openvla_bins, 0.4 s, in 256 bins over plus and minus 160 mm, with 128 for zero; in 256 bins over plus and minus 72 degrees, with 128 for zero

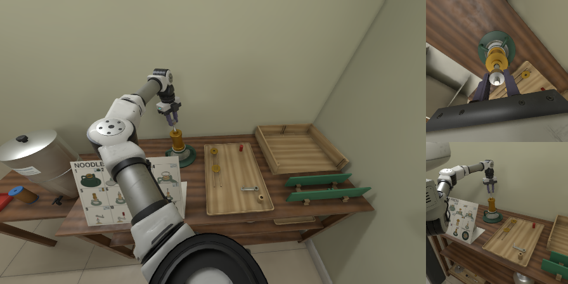R -208 -106 744, 0 73 69, 53 -58 61, 29. Base. Camera 703, 0 -73 -69

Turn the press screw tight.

129 129 129 128 189 187 54 128 128 128
